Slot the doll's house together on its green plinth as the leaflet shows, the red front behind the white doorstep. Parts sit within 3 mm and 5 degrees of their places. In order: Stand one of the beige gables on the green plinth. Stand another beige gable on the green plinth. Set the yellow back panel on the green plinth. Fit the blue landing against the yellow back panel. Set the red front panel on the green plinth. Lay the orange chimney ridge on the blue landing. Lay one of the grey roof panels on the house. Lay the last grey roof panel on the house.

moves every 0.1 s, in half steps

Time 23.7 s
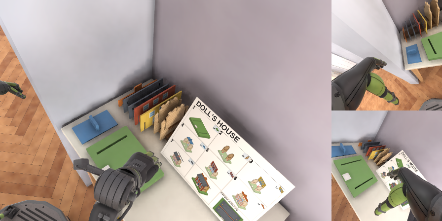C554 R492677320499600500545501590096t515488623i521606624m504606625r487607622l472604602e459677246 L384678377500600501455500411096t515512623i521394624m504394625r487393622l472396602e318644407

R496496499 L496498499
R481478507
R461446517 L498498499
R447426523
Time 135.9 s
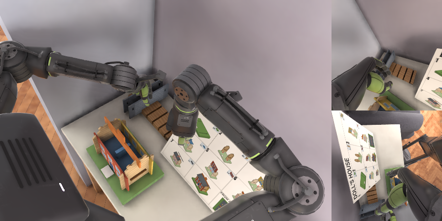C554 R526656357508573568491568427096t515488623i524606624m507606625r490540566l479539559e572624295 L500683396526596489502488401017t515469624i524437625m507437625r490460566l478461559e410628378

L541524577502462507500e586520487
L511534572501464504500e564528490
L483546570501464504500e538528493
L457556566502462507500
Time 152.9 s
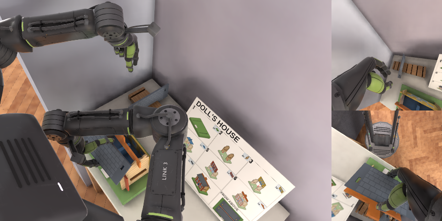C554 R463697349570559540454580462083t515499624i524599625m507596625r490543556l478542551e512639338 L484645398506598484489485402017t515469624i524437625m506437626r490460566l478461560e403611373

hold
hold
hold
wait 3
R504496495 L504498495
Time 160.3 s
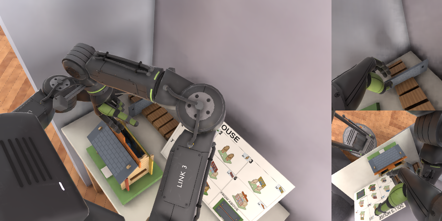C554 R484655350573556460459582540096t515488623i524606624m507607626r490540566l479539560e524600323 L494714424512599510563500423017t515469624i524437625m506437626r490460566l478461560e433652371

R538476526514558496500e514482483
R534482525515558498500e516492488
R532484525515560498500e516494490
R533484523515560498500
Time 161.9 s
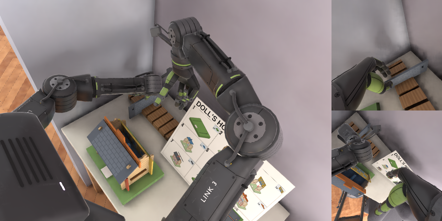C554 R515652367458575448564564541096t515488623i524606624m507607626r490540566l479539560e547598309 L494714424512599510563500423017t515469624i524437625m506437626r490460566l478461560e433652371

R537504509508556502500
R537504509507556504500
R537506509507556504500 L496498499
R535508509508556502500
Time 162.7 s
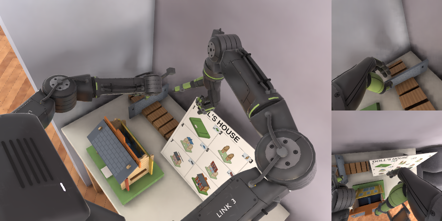C554 R531655374434574508573567486096t515488623i524606624m507607626r490540566l479539560e558600297 L494714424512599510563500423017t515469624i524437625m506437626r490460566l478461560e433652372

R527506508508548502500e524516484
R514502502504528501500
hold
hold
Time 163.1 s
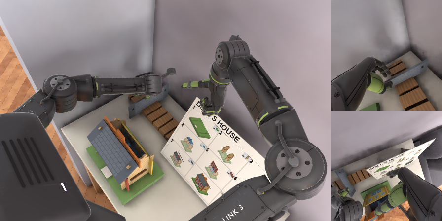C554 R535656376437573526567568472096t515488623i524606624m507607626r490540566l479539560e562601295 L494714424512599510563500423017t515469624i524437625m506437626r490460566l478461560e433652371

hold
R496498499
hold
hold
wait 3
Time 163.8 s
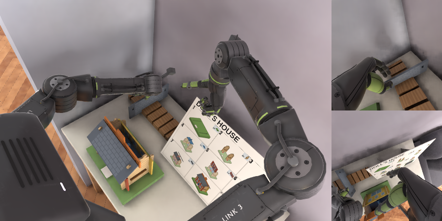C554 R535656376437573526567568472096t515488623i524606624m507607626r490540566l479539560e562601295 L494714424512599510563500423017t515469624i524437625m506437626r490460566l478461560e433652372

R494498500 L494498498
R492498500 L494498500
hold
hold
hold
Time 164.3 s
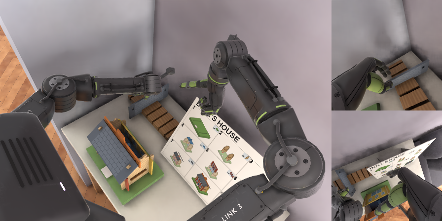C554 R534656376437573526567568472096t515488623i524606624m507607626r490540566l479539560e561601295 L493714425512599510563500423017t515469624i524437625m506437626r490460566l478461560e433652372

L496526499501500498500
L496550499t500495500i500503501m500506500
L496544499
L496520499t500495500i500505500m500506499
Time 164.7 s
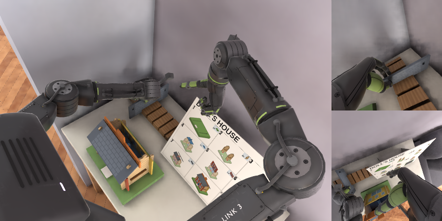C554 R534656376437573526567568472096t515488623i524606624m507607626r490540566l479539560e561601295 L494722425513599510563499423011t515466624i524439626m506441626r490460566l478461560e434656370

L496510499t500495500i500506500m500506500
L496504499t500496500i500506500m500505500
Lt499500500i500506500m500500499
Lt500498499m500502498
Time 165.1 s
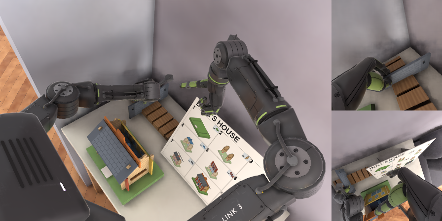C554 R534656376437573526567568472096t515488623i524606624m507607626r490540566l479539560e561601295 L493723425513599510563499423004t515464625i524445626m506445626r490460566l478461560e434657370

Lt500492497i499502498m500504498r500500499l501500499
Lt501487496i499504498m500506498r500500497l501500497
Lt501485495i498505497m500507497
Lm499507497r500500497l501500497
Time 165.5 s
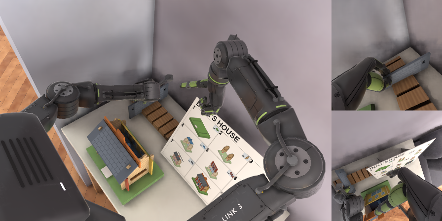C554 R534656376437573526567568472096t515488623i524606624m507607626r490540566l479539560e561601295 L493723425513599510563499423002t515462624i524445625m507446625r490460564l479461557e434657370

L499488498r500500497l501500497
L499478498
L496472499r500500497l500500498
L496472499
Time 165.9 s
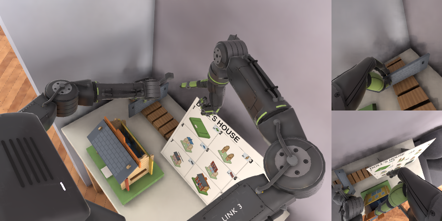C554 R534656376437573526567568472096t515488623i524606624m507607626r490540566l479539560e561601295 L493720425513599510563499423002t515462624i523445625m506446625r490460560l479461554e433656371

L496468499m500507497r500499497l500499498
L498466499
L498478499
Lr500499498l500499499
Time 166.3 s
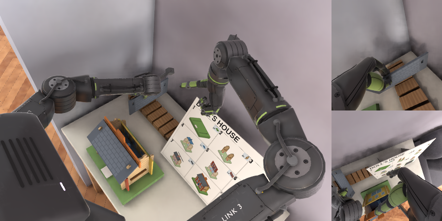C554 R534656376437573526567568472096t515488623i524606624m507607626r490540566l479539560e561601295 L493714425513599510563499423001t515462624i523445625m506446625r490459558l479460552e432653372

hold
hold
L494454492499496498500r499498499l500499499
L491410483497492495500
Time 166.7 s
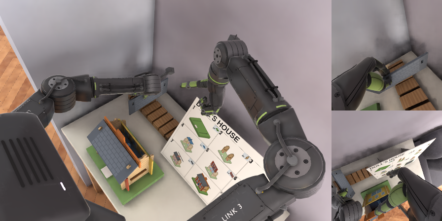C554 R535656376437573526567568472096t515488623i524606624m507607626r490540566l479539560e561601295 L493711424513599509564499423001t515462624i523445625m506446625r490458556l478459551e431651372

L485396474497486491500e470446516
L480408464493480488500e473450515
L479410460491478487500
R491498503501500502500 L481408461491478487500
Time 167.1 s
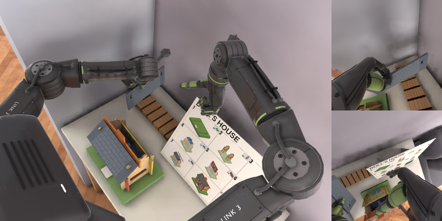C554 R534656376437573526567568472096t515488623i524606624m507607626r490540566l479539560e561602295 L490691417520598508573490432001t515462624i523445625m506446625r490457556l478458551e424640376

R463504526505500512500 L479410460491478487500e475452505
R430510550509500524500 L479412460491478487500e475432501
R414512562514500529500 L478410462491478487500e476418495
R412516561513500531500 L479412460491478487500e479414487
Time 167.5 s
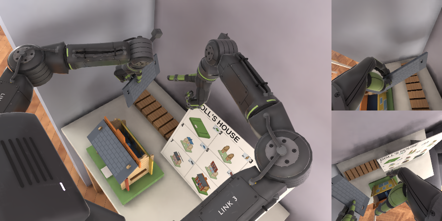C554 R522658386426561530556579477096t515488623i524606624m507607626r490540566l479539560e559605302 L486672409528596506582479446001t515462624i523445625m506446625r490457556l478458551e418627376

R414510562513500531500 L479406458491478487500e479410481
R414512562513500531500 L481414459491480487500e480418477
R414512562513502531500 L487446473494486492500i500505499m499507497e488452484
R420512557512502529500 Le500484494
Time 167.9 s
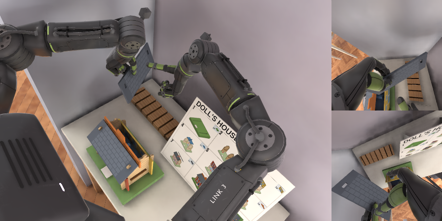C554 R502660400415539534536592485096t515488623i524606624m507607626r490540566l479539560e554614313 L483656401536593506586470459002t515462624i523445625m506447625r490457556l478458551e414611372

R452506535507500517500
R484502512504500507500
hold
hold
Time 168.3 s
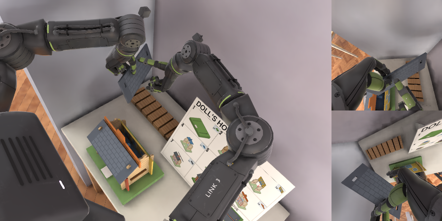C554 R496661405412531536528595488096t515488623i524606624m507607626r490540566l479539560e552618317 L483656401535593506586470460001t515462624i524445626m506447625r490457556l478458551e414610372

hold
hold
R498498499
L498498499
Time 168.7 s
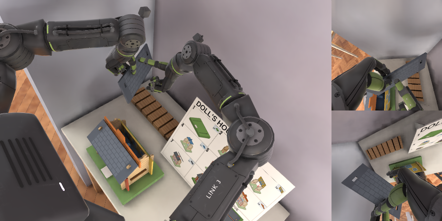C554 R496661405412531536528595488096t515488623i524606624m507607626r490540566l479539560e552618316 L483656401535593506586470460001t515462624i524445626m506447625r490457556l478458551e414610372

hold
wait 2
R501498496 L499496496
hold
hold
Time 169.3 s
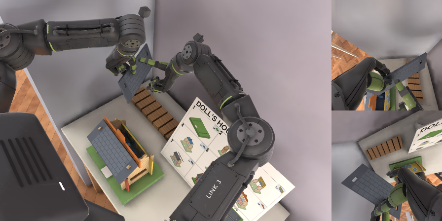C554 R497661405412531536528595488096t515488623i524606624m507607626r490540566l479539560e552618316 L483655401535593506586470460001t515462624i524445626m506447625r490457556l478458551e414610372

hold
R491504510494500500500
R483512520487500500500
R475514520
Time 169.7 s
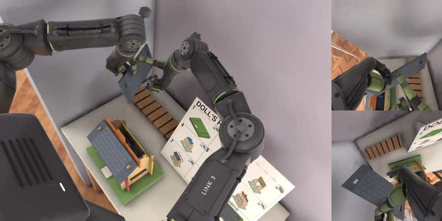C554 R494663408412532534528594483096t515488623i524606624m507607626r490540566l479539560e549619320 L483655401535593506586470460001t515462624i524445626m506447625r490457556l478458551e414610372

R471510512496500499500
R477504506 L499498498
R487500500t500505501i500495501m500495499
R494496498
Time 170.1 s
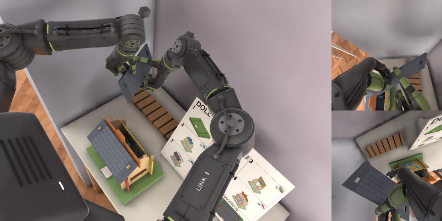C554 R490664410412533534529594482096t515491624i524602625m507603625r490540566l479539560e545620323 L483655401535593506586470460001t515462624i524445626m506447625r490457556l478458551e414610372

R496492499t500505501i500494501m500495500
Rt500506500i500494500m500494500
Rt500506500m500494500
Rt500503500i500501500m500494500
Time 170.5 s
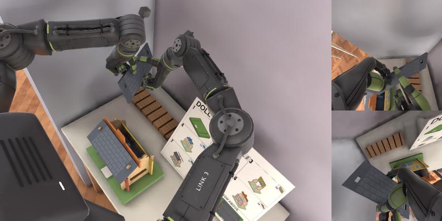C554 R490664410412533534529594482087t515496624i524598625m507598625r490540566l479539560e544620323 L483655401535593506586470460001t515462624i524445626m506447625r490457556l478458551e414610372

Rt500504501i500498501m500498501
R501500496t500509502i500495501m500496501r500500498l500500498
Rt500515502i500492501m500493500r500500497l501500497
Rt500515502
Rr500500497l501501497
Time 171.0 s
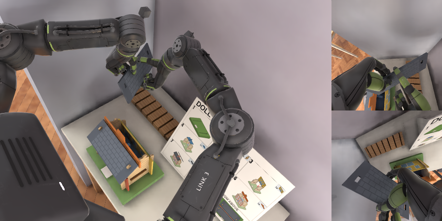C554 R490664410412533534529594482085t515496624i524597626m507597625r490540563l479539557e544620323 L483656401535593506586470460001t515462624i524445626m506447625r490457556l478458551e414610372

Rr500500497
Rr500500497l500500498 Lt500487496m500508496
Rr500500497l500500498
hold
Rr500501498l500501498
R499498498
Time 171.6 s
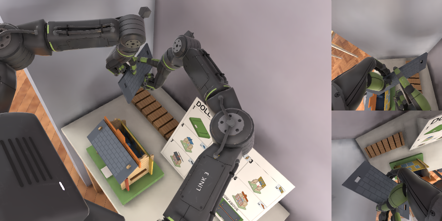C554 R490664410412533534529594482085t515496625i524597626m507597625r491540558l479540553e544620323 L483656401535593506586470460002t515463625i524445626m507447625r490457556l478458551e414610372

Lt500490496i499504498m499506497
Rr499501499l500501499 Lt500496499i500501499m500502499
L497496497t500501500i500499500m500499500e501492496
Lt500503500i500497500m500497500
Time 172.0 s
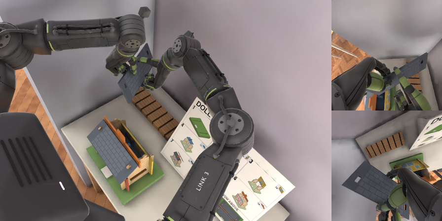C554 R490664410412533534529594482085t515496625i524597626m507597625r490541557l478541552e544620323 L483655401535593506586470460005t515464625i524444626m507446625r490457556l478458551e414609371

Rr500501499l500501499 Lt500505500i500495500m500495500
Lt500509499i500491500m500489500r500502504l500502504
Lt500506500m500491500r500501504l500501503
Lt500503500m500495500r500502507l501502505
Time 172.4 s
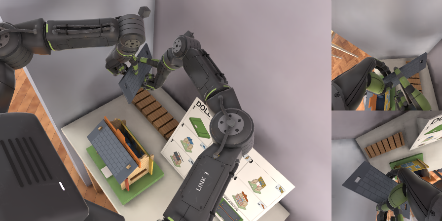C554 R490664410412533534529594482085t515497625i524597625m507598625r490542556l478542551e544620323 L483655401535593506586470460021t515472625i524436625m507435625r490458559l478459554e414609371

Lr500500504l501500503
Lt500499500r500499503l500500503
Lr500500502l500500502
Lr500500502
L499492498l501500501
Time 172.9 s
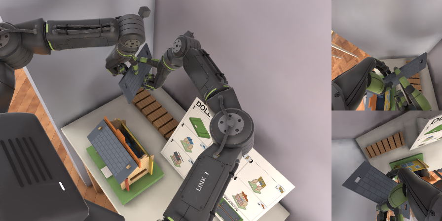C554 R490664410412533534529594482085t515497625i524597625m507598625r490542556l478542551e544620323 L483655401535593506586470460021t515471625i524435625m507435625r490459564l478460558e414609371

L490470497r500501501l501500501e495474488
L481446494r500501501e489448476
L480434492l500501501e491440468
R498500493502498501500 L486434490e499452470
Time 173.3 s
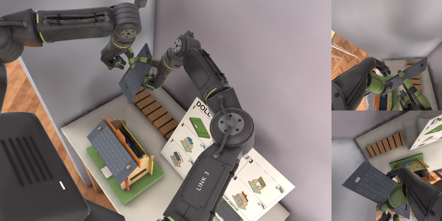C554 R490664410412533534529594482085t515497625i524597625m507598625r490542556l478542551e544620323 L480646400535593506586470460021t515471625i524435626m507435625r490460565l479461559e411599367

R501514477504484495500 L495436490e507458471
R504528459504470489500 L501442490e511464472
R504534453504466487500 L502464492
R502536453506466487500 L499488496
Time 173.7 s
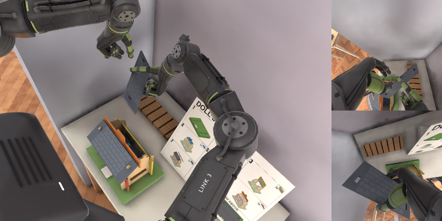C554 R491670402409538518537592491085t515497625i524597625m507598625r490542556l478542551e547621322 L479635399535593506586470460021t515471625i524435625m507435625r490460566l478461559e413592361

R501536450506464487500t502514501i499493501r500501500
R500534452504464487500e506500494
R498534451504466487500
R499534449504464487500
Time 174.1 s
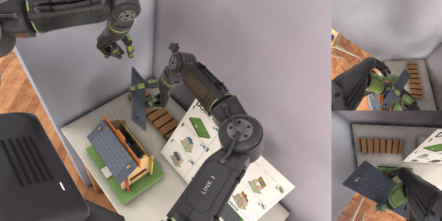C554 R491679391412547495547588506085t516497625i524597625m507598625r490543556l478542551e550622320 L479635399535593506587470460021t515471625i524435626m507435625r490460566l478461559e413592361

R501534450506464487500t499513501m500493500
R500534452506466487500
R498534451504466487500
R498534451504464487500
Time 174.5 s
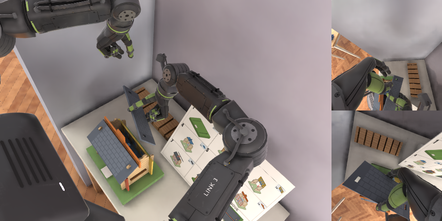C554 R491687379421556475551583522085t515497624i524597625m507598625r490543556l478542551e552623319 L479635399535593506586470460021t515471625i524435625m507435625r490460566l478461559e413592361

R497532455504468489500
R495530463503476490500e498498501
R492526472502484494500
R489520482501492498500
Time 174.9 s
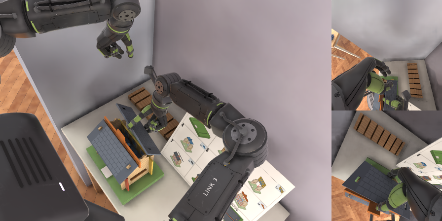C554 R491695371431562462551579534085t515497624i524597625m507598625r490543556l478542551e552623319 L479635399535593506587470460021t515471625i524435625m507435625r490460566l478461559e413592361

R493512489
hold
hold
hold
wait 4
